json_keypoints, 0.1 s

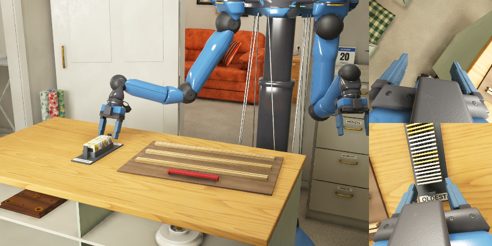R 505 -614 55, 43 -4 -90, -9 -100 0, 62. L 411 343 147, 45 17 -88, 36 -93 0, 94. Base. Camera 1997 205 629, -91 -29 -30, -31 95 1
{"right": {"points": [453.0, -609.0, 162.9, 508.8, -572.7, 55.0, 501.1, -654.5, 54.7]}, "left": {"points": [357.4, 323.1, 252.3, 431.2, 290.2, 146.8, 390.4, 396.7, 146.8]}, "base": [0.0, 0.0, 0.000]}

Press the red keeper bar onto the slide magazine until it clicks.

{"right": {"points": [454.8, -603.4, 182.6, 511.3, -568.1, 74.7, 502.1, -649.7, 74.4]}, "left": {"points": [357.3, 323.2, 252.3, 431.1, 290.4, 146.8, 390.4, 396.8, 146.7]}, "base": [0.2, -0.1, 0.000]}
